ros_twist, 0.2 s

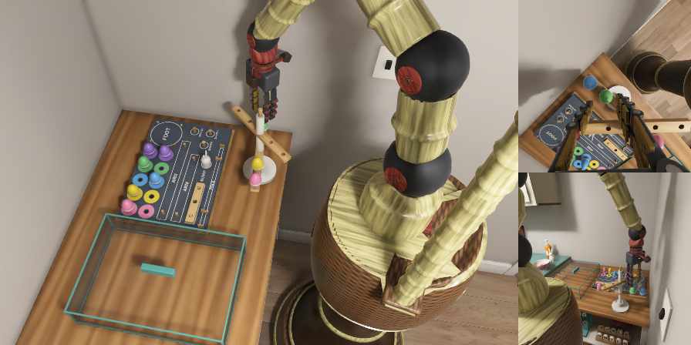R 460 -275 214, 0 0 -100, -87 50 0, 48. Base. Camera 147 593 1236, 19 -53 -83, -94 -35 1

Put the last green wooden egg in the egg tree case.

twist: {linear: {x: -0.003, y: -0.003, z: -0.046}, angular: {x: 0.00, y: 0.00, z: 0.00}}
gripper: {position: 0.048}
cmd_vel: {linear: {x: 0.000, y: 0.000}, angular: {z: 0.00}}
